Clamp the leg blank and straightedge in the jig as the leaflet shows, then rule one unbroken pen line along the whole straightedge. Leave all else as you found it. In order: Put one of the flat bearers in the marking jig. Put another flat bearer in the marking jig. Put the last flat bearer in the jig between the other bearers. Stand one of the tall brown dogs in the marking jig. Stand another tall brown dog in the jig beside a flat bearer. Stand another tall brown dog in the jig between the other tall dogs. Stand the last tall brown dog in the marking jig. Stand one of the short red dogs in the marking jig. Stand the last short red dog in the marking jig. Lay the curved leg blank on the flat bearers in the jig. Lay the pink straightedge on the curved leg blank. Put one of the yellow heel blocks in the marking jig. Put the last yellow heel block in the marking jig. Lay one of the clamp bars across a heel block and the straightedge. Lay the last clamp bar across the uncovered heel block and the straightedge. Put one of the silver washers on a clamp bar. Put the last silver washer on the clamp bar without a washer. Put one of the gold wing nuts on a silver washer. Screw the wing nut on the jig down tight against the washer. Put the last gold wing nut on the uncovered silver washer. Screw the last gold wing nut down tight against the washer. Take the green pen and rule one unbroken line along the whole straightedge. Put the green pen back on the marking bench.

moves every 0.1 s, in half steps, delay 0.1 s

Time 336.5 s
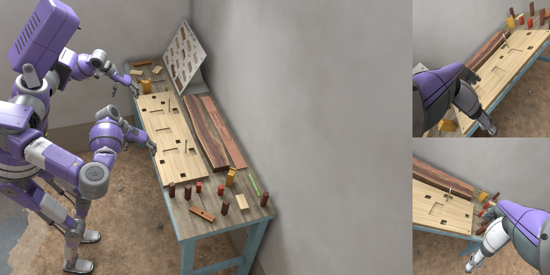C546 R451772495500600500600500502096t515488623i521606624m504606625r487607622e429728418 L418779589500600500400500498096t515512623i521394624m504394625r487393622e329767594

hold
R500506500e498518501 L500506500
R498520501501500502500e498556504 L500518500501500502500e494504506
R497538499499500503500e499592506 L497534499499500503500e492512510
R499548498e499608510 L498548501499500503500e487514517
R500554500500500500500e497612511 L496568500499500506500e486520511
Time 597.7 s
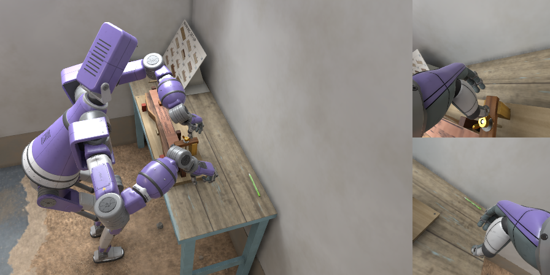C546 R518781465501600500594499533044t515517624i524576625m506576625r490540566e444746403 L507794542500600500443500418038t515477623i524424625m506424625r490459566e457732586

L462502488t502506501
L459502502t500507501
L465502519t498507501
L475500532t497506500
L491500539t496504500e486492534
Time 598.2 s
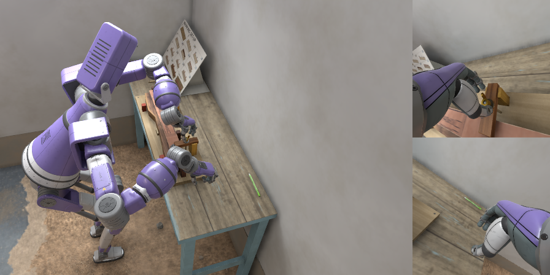C546 R518781465500600500594499533044t515517624i524576625m506576625r490540566e444746402 L498795541501600500443500418044t519483625i524424625m506424625r490459566e456732590

L505500542t495502500e487492529
L519500535t495499500
L530498526t496496500
L538502512t497494499
L540500497t499493499
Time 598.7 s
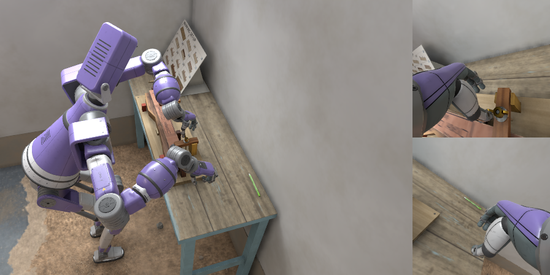C546 R518781465501600500594499533044t515517624i524576625m506576625r490540566e444746403 L501795550500600500443500418050t513489625i524424625m506424625r490459566e454732595

L535500481t501492499
L527500467t504493500
L511502460t505495500
L495502458t506498501
L479502466t505502501e505494478
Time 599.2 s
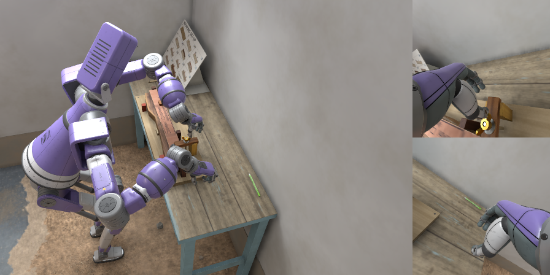C546 R518781465500600500594499533044t515517624i524576625m506576625r490540566e444746403 L508795543500600500443500418038t512477623i524424625m506424625r490459566e457733587

L468502475t504504501
L461500491t503506501
L458502505t501507501
L466500521t498507500
L475500532t496506500
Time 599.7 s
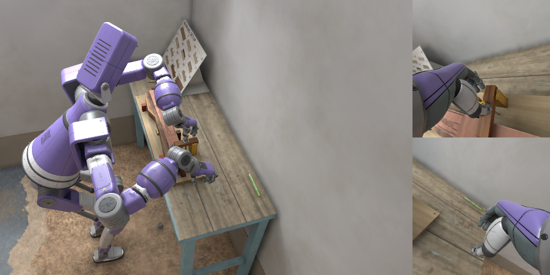C546 R518781465500600500594499533044t515517624i524576625m506576625r490540566e444746402 L499795540501600500443500418041t520480625i524424625m506424625r490459566e456732589

L491500539t495505500
L506500541t495502500
L521500534t495499500
L533500527t495496499
L539500509t497494499
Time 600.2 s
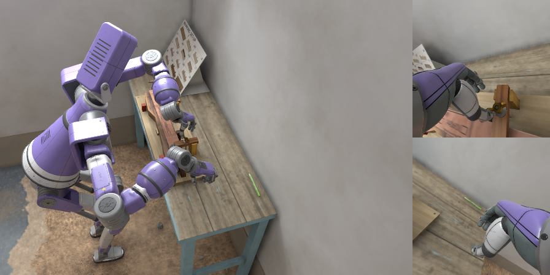C546 R518781465501600500594499533044t515517624i524576625m506576625r490540566e444746402 L500795549500600500443500418050t515489625i524424625m506424625r490459566e454732595

L541500494t499493499e508500479
L533500477t502493500e512498467
L525500468t504493500
L509500461t505495500
L494504459t506498500
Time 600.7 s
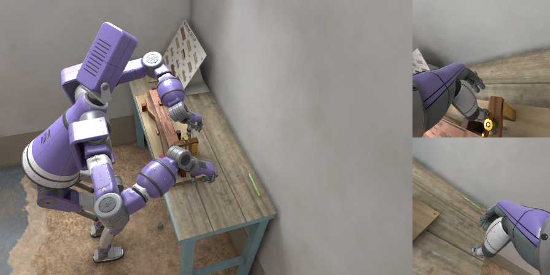C546 R518781465501600500594499533044t515517624i524576625m506576625r490540566e444746403 L508795545500600500443500418041t511479623i524424625m506424625r490459566e457733588

L478502464t505502501
L466502476t504504501
L460502492t503506501
L460502508t501507501
L467502523t498507501e488490531
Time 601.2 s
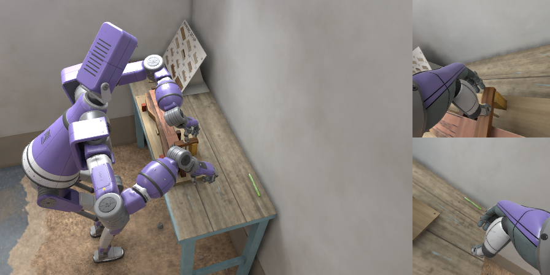C546 R518781465500600500594499533044t515517624i524576625m506576625r490540566e444746402 L501795540501600500443500418040t519479624i524424625m506424625r490459566e457733587

L478500532t496506501
L494500539t495504500
L508500540t494501500
L523500533
L534500524t495496500
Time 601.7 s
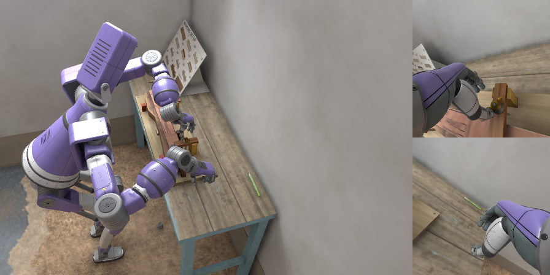C546 R518781465501600500594499533044t515517624i524576625m506576625r490540566e444746402 L498795548500600500443500418050t516489625i524424625m506424625r490459566e454732595

L539500506t497494499
L540500492t500492499
L533500477t502492499
L524500466t504493500
L505502462t506496500
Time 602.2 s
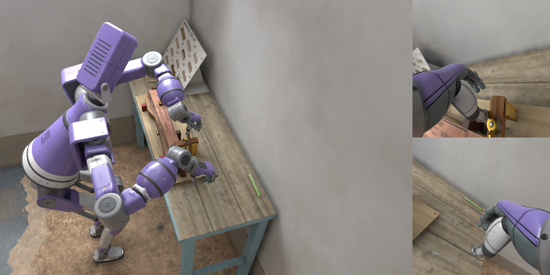C546 R518781465501600500594499533044t515517624i524576625m506576625r490540566e444746403 L507795547500600500443500418043t510482624i524424625m506424625r490459566e456734590

L487502463e508498474
L484502477t505502501e503496486
Lt504505501e502496492
Lt503506501
L499500498t501507501
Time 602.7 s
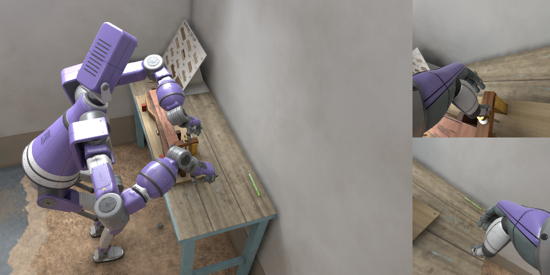C546 R518781465501600500594499533044t515517624i524576625m506576625r490540566e444746403 L506796541500600500443500418038t517477624i524424625m506424625r490459566e457733586

Lt500507501
L495500496t499507500
L491500496t498507500
L488500496
L488500496t497505500
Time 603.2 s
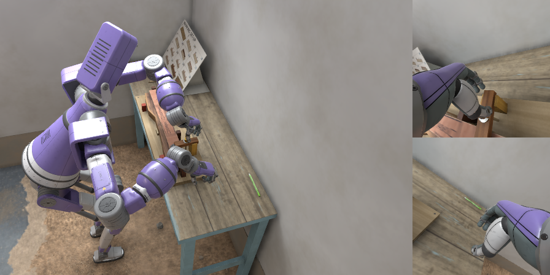C546 R518781465500600500594499533044t515517624i524576625m506576625r490540566e444746402 L505796541500600500443500418044t517483624i524424625m506424625r490459566e457733586

L490500495
L489500497t497504500
L487500498t497503500
L487500501t497502500
L488500503t497502500
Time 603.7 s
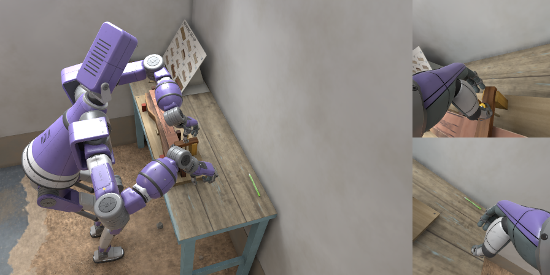C546 R518781465500600500594499533044t515517624i524576625m506576625r490540566e444746402 L502796540500600500443500418046t516485624i524424625m506424625r490459566e457733587

L489500505t496501500
L489500505
L490500506t496500500
L491500508
L491500508t497499500
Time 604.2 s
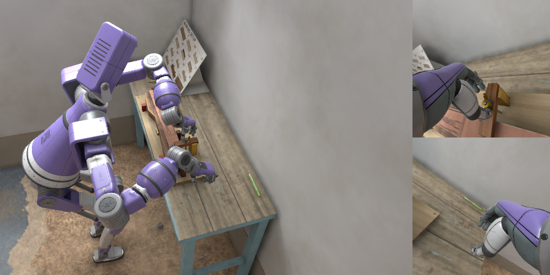C546 R518781465500600500594499533044t515517624i524576625m506576625r490540566e444746402 L499796541500600500443500418046t515485625i524424625m506424625r490459566e456733589

L492500510
L493500511t497498500
L496500512
L498500513t497497500
L498500513
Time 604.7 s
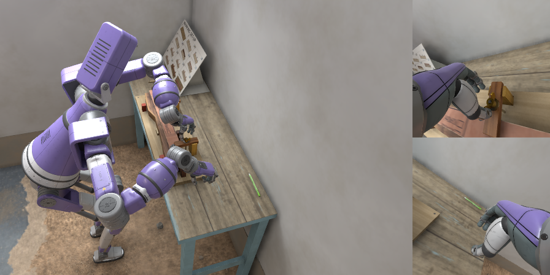C546 R518781465500600500594499533044t515517624i524576625m506576625r490540566e444746402 L498796543500600500443500418046t515485625i524424625m506424625r490459566e456733591

L499500514t497496499
L502500515
L504500514t497495499
L504500514t497493499
L507500515t496491499
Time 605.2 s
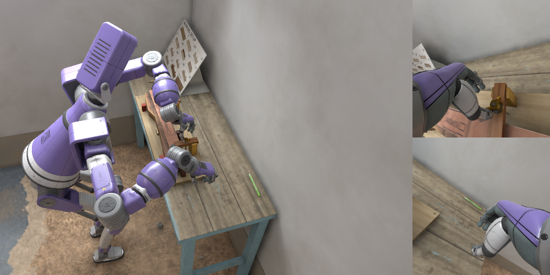C546 R518781465500600500594499533044t515517624i524576625m506576625r490540566e444746402 L498796546500600500443500418049t515488625i524424625m506424625r490459566e455733593

L508500514
L511500514t496489499
L513500513t497487498
L513500513t498485498
L498500501500500500500t499483498
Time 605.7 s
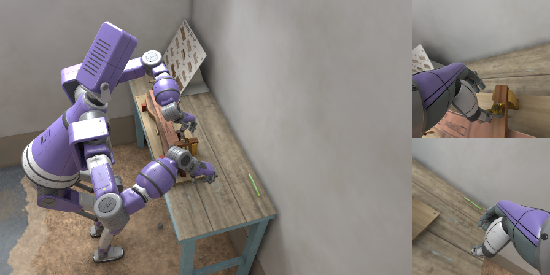C546 R518781465501600500594499533044t515517624i524576625m506576625r490540566e444746402 L499796547500600500443500418052t513491624i524424625m506424625r490459566e455733594

L494500499t500480498
Lt500480498
Lt500483498
Lt500483498
hold
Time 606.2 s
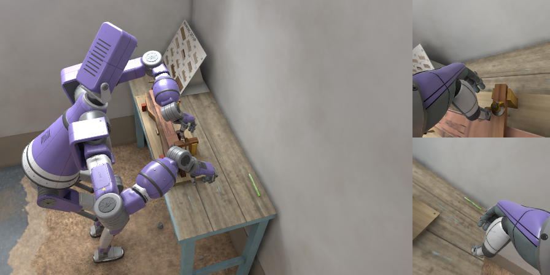C546 R518781465501600500594499533044t515517624i524576625m506576625r490540566e444746402 L498796546500600499442499418045t514484624i524424625m506424625r490459566e455733594

L504492507t501494499i500501500m500501500
L504476507t501493499i499502500m500502500r500500499
L505468504502506499500t501489499i499504500m500504499r500500497
L503474498500518500500t502484498i499506499m500505499
L501490490500530500500t501489498i500506499m500506499r500500497
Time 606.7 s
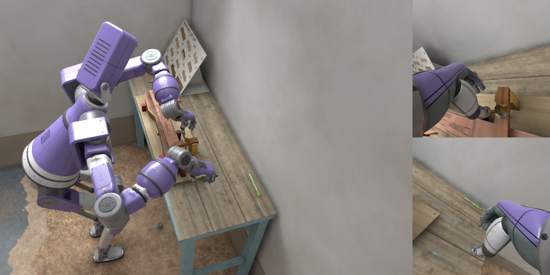C546 R518781465501600500594499533044t515517624i524576625m506576625r490540566e444746403 L499791547500600500438500421032t515475623i523428625m506428624r490459563e454731595

L501498486499536498500t501491498i500506499m500506499r500500497
L499500484499540498500t499507502i501497501m500498501r500500503e490492518
L499498484500540500500t499510502e488488519
L499498487500538500500
L499500487500538500500i500499500
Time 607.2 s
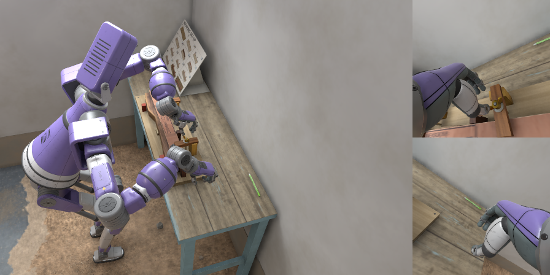C546 R518781465500600500594500533044t515517624i524576625m506576625r490540566e444746403 L499791543500600500416500446035t515478624i524428625m506428625r490459565e451729599

L499500484500538500500
L501500486500538500500
L499504487500534500500
L499516491499524498500
L499528494500514500500
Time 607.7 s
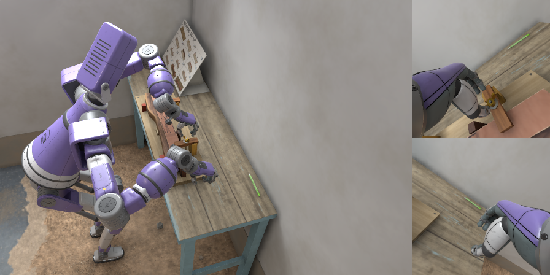C546 R518781465501600500594499533044t515517624i524576625m506576625r490540566e444746403 L499792540501600500403501474036t515479624i524428625m506428625r490459566e449731604

L499532498500506500500e503512498
L500526500
L500514500
hold
hold
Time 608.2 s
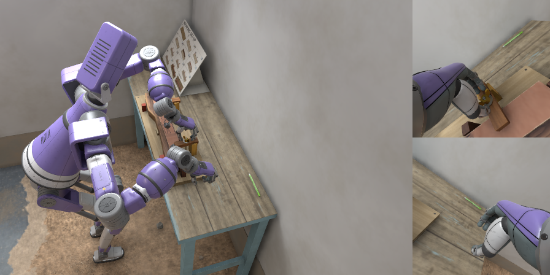C546 R518781465500600500594499533044t515517624i524576625m506576625r490540566e444746403 L498797539501600500403501477036t515479624i524428625m506428625r490459566e450733604

Lt500495500i500505500m500505500
hold
Li500505500m500505500
Lt500496500i500505500m500505500
Li500505500m500505500
Lt500497500i500505500m500505500
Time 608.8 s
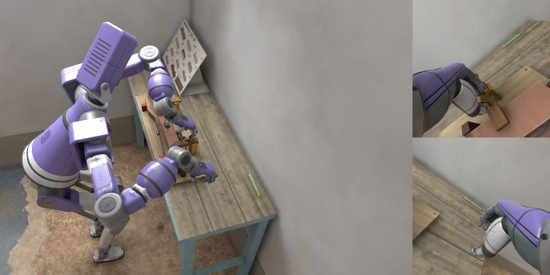C546 R518781465500600500594499533044t515517624i524576625m506576625r490540566e444746403 L498797539501600500403501477021t515472624i524436625m506436625r490459566e450733604

Lt500496500i500505500m500505500
Li500505500m500505500
Lt500501500i500505500m500505500
Li500505500m500505500
Li499500500m500505500
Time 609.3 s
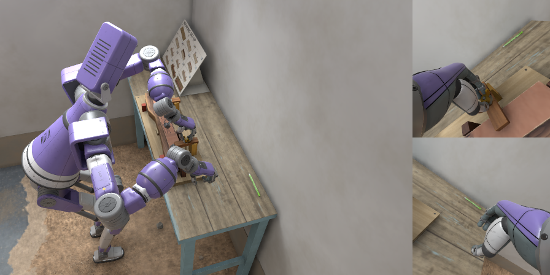C546 R518781465500600500594499533044t515517624i524576625m506576625r490540566e444746403 L499797539501600500403501476013t515472624i524442626m506444625r490459566e450733604

Lm500505500
Lt501492498i499506498m500502498
Lt502479494i498513496m499507495r500500498
Lt503474491i497515494m499509494r500500497
Lt504472489i496517493m499509495
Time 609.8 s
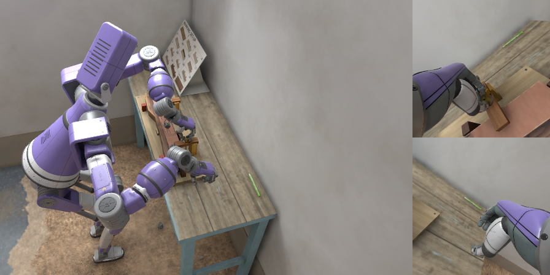C546 R518781465501600500594499533044t515517624i524576625m506576625r490540566e444746403 L498797539501600500403501477006t514468624i524443626m506450623r490459564e450733604

L500500500500510500500r500500497
L501500502500530500500m500506497r500500497
L501500502500546500500i498518492
L501500502500554500500t504472488i497520491m500506497r500499497e475502536
L502500499500554500500t503468486i496522490m500506497
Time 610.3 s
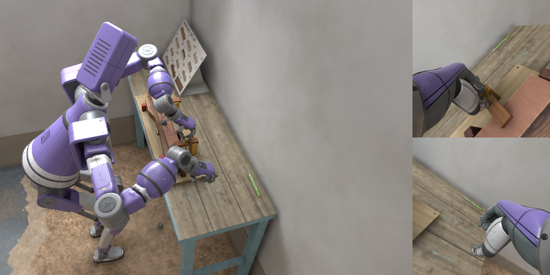C546 R518781465501600500594499533044t515517624i524576625m506576625r490540566e444746403 L498797540501600500400501504004t517467624i522441626m505455620r490459560e446734610

L502500499500556500500t502465483i496526488r500499497
L500500500498556501500t501463481i499528487m500501500
L502500499498556501500t500465482i497527487m499505496r500499498e480500524
L501502497500556500500
L499500498501556502500
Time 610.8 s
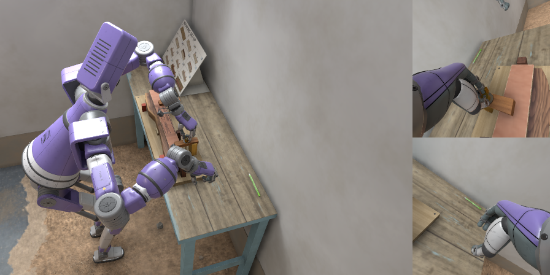C546 R518781465500600500594499533044t515517624i524576625m506576625r490540566e444746403 L499797540501600500414501550000t520466623i522440627m505461617r490457556e441734617

L499500498501554502500t497466482m500499501
L498500497500556500500i497527487
L498500497500558500500t495468483m500500501
L498500497500558500500i497527488m500502499
L496500498501552502500t494466483i496531487m500505498
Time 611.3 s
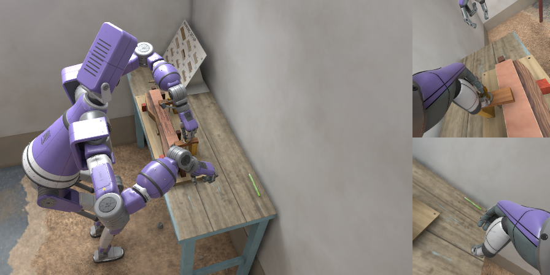C546 R518781465500600500594499533044t515517624i524576625m506576625r490540566e444746403 L499797540501600500445501584000t522464623i522439627m505461617r490457556e441739618

L496500498501540502500e509520492
L493500497501528502500t492465483i495531487
L492502498501524502500t491464482i494532487m499502500
L492502498502522503500
L492502498502522503500t489463481i493533486m499502499
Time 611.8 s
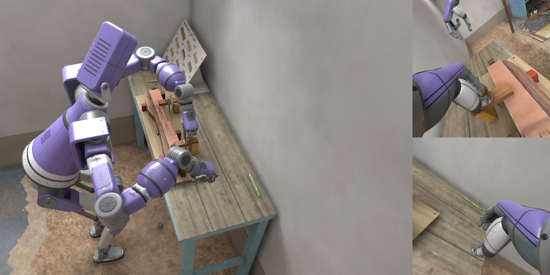C546 R518781465500600500594500533044t515517624i524576625m506576625r490540566e444746402 L500797540501600499466502594000t524464624i523438628m504466616r490457556e442743617

L490502499504524502500
L490502499503524501500t488462480i492533486m500502499
L489504497502524503500
L498498501500498500500
Lt487461479
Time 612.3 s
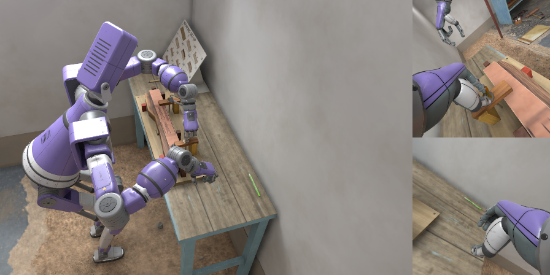C546 R518781465500600500594500533044t515517624i524576625m506576625r490540566e444746402 L500797539501600499476502597000t524465624i525439628m504468615r490457556e444746616

hold
Li491531487
hold
Lt492468485i494524492
Lt495490497i499509498
L497500499t500501500i500500499m500499500
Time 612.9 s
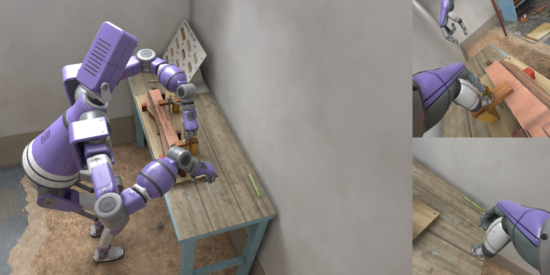C546 R518781465500600500594499533044t515517624i524576625m506576625r490540566e444746402 L500797539502600499473502596000t524465624i526438628m504468615r490457556e443745616

Lt500501500i500499500m500498500
Lt499501499i500497500m500497500
Lt498501500i501494501m501497501
Lt497504500i500492500m501491504r500501502
Lt493510500i499491497m501478507r500501505
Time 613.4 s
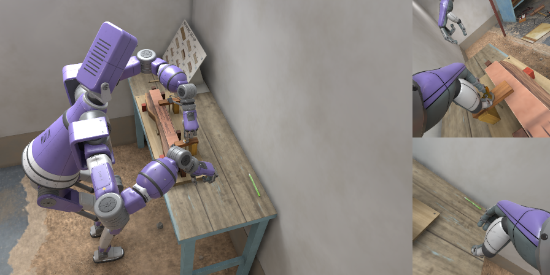C546 R518781465500600500594499533044t515517624i524576625m506576625r490540566e444746402 L500797539502600499474502597004t524469624i525435629m505463616r490458556e443745616

Lt490516499i499490494m501475507r500501505
Lt493515500i499484493m501476506r500501506
Lt497507500i500492499m501481504r500501505
Lt499500500i500500502r500501504
L501500502500498500500t500496500i500505502m500494501
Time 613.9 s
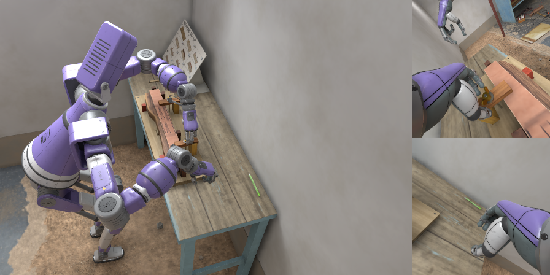C546 R518781465500600500594499533044t515517624i524576625m506576625r490540566e444746402 L500797539502600499474501597044t515484624i524422625m506428625r490460565e443745616

L504498502500494500500m500497500
L509496506500488500500i500502500
L513496511500478500500
L517494513500472500500
L521494515500466500500e493476507
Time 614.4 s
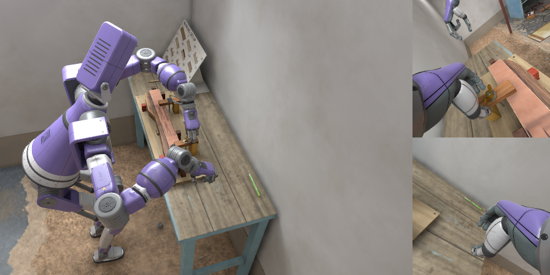C546 R518781465500600500594499533044t515517624i524576625m506576625r490540566e444746402 L502796541502600499461501592040t515481624i524426625m506426625r490460566e442744617

L523492519500462500500e493466504
L523492519501460502500e496470500
L525490518500460500500e496472500
L525494518500460500500
L523494519500460500500
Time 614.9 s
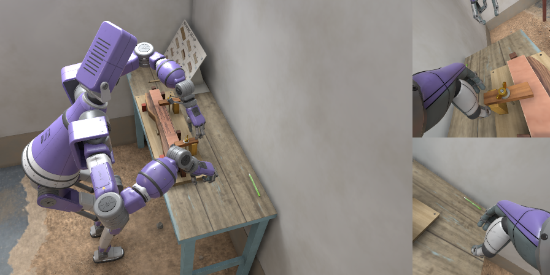C546 R518781465500600500594500533044t515517624i524576625m506576625r490540566e444746402 L509794546501600500432501573040t515481624i524426625m506425625r490460566e441736617

L525490518498462501500
L525492518498460501500
L525492518501460502500
L525492518501460502500e504478488
L525490518500460500500e507476484
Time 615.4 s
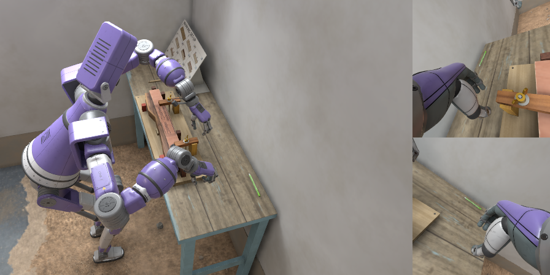C546 R518781465500600500594499533044t515517624i524576625m506576625r490540566e444746402 L515792550500600500411500545040t515481624i524426625m506425625r490460566e442731615

L523492519500462500500
L525490518500460500500
L525494518500460500500
L525492518500460500500
L526492519500460500500
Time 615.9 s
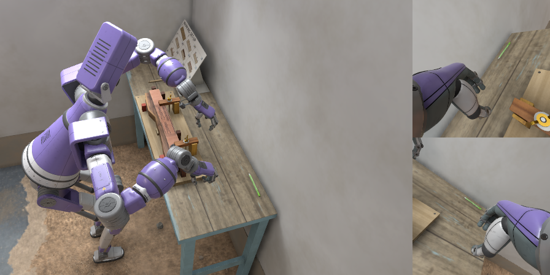C546 R518781465501600500594499533044t515517624i524576625m506576625r490540566e444746403 L521790555500600499401500511040t515481624i524426625m506425625r490460566e444728611

L525492518501460502500e513488476
L523492519501462502500e516486472
L521492515500466500500e514486473
L517494513500470500500e511494479
L513496511500478500500
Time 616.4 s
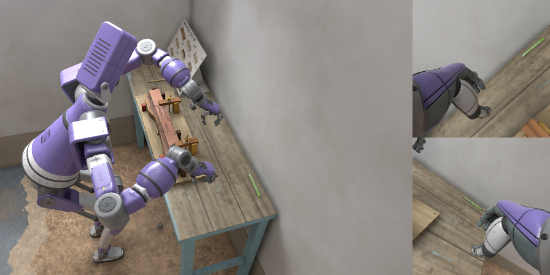C546 R518781465500600500594500533044t515517624i524576625m506576625r490540566e444746402 L527788559499600499402499479040t515481624i524426625m506425625r490460566e447726605

L511496507502484499500
hold
hold
hold
B500499500
B501496500
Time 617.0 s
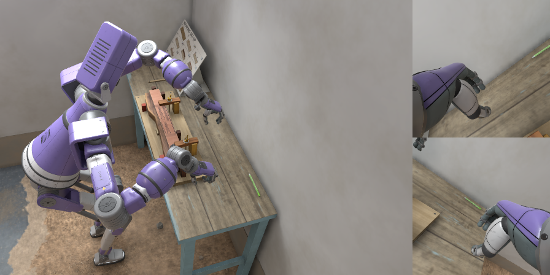C546 R518781465501600500594499533044t515517624i524576625m506576625r490540566e444746402 L528787560500600500404500472040t515481624i524426625m506425625r490460566e448726603

B501492500
B502488500
B502483500
B503479500
B504476500
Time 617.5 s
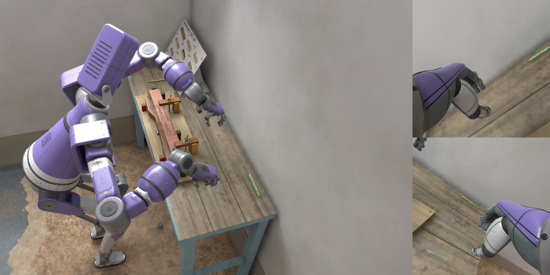C546 R521781459501600500594499533044t515517624i524576625m506576625r490540566e447746396 L532787554500600500404500473040t515481624i524426625m506425625r490460566e452726597

B504472500
B505469500
B505466500
B505465500
B505462501
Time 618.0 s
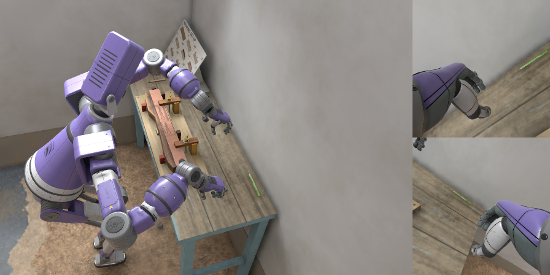C546 R529781444501600500594499533044t515517624i524576625m506576625r490540566e455746382 L539787540500600500404500473040t515481624i524426625m506425625r490460566e459726583

B506461501
B506460500
B506460500
B506460500
B506460501
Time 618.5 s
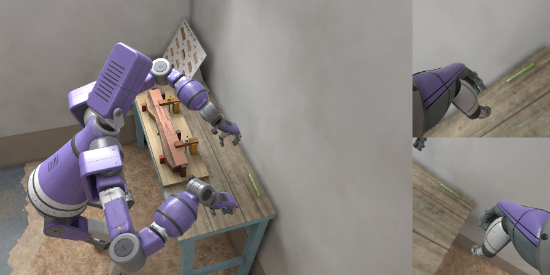C546 R539781427501600500594499533044t515517624i524576625m506576625r490540566e465746364 L549787522500600500404500472040t515481624i524426625m506425625r490460566e469726564

B506462500
B506463500
B505465500
B505468500
B504470500
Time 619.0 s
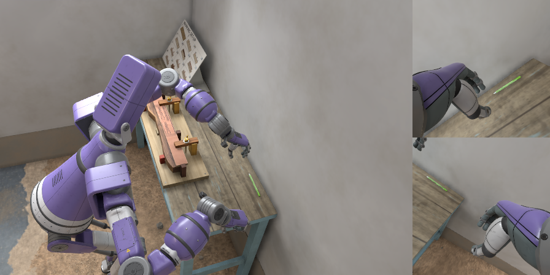C546 R548781410500600500594499533044t515517624i524576625m506576625r490540566e474746347 L558787505500600500404500472040t515481624i524426625m506425625r490460566e478726548

B504473500
B503477501
B503481500
B502485500
B502489500
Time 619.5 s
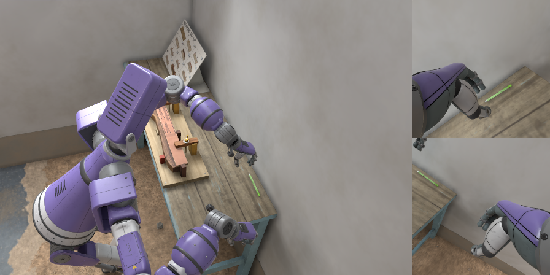C546 R553781400500600500594499534044t515517624i524576625m506576625r490540566e479746337 L564787495500600500404500472040t515481624i524426625m506425625r490460566e483726538

B501493500
hold
hold
L498500501
hold
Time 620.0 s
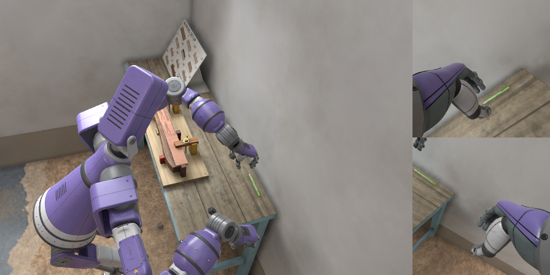C546 R554781398501600500594499534044t515517624i524576625m506576625r490540566e480746335 L564787493500600500404500472040t515481624i524426625m506425625r490460566e484726536

hold
hold
Lt500501500i500498500m500501500
Lt499508502i498490502m499511494
Lt499520501i495479501m499525477
Lt500526499i493477499m500528459
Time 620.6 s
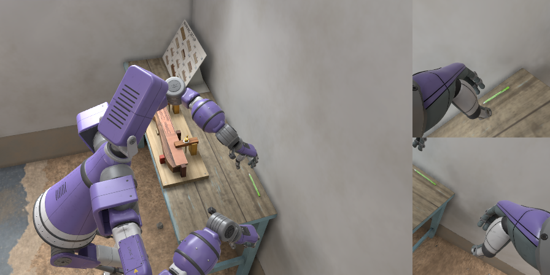C546 R554781398500600500594499534044t515517624i524576625m506576625r490540566e480746335 L564787493500600500404500472048t514490626i521414627m506440616r490460566e484726536

Lt501522497i494481496m500517462
Li498490497m501505480
Li498495499m501502493
Lm501500495
Li499500500
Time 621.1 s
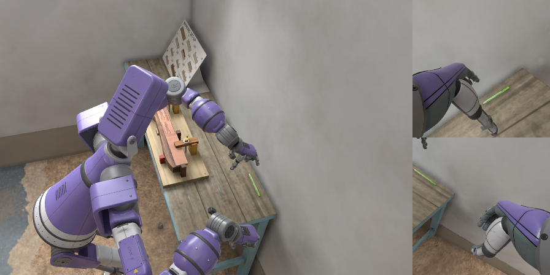C546 R554781398500600500594499534044t515517624i524576625m506576625r490540566e480746335 L564787493500600500404500472071t515512623i515394624m506457577r490460566e484726536

Li500501500m500499497
L503510501t500495501i500505501
L508526505t500489501i500510501
L514548508500498500500t500492501i500503500
L522568510t500494500i500501499
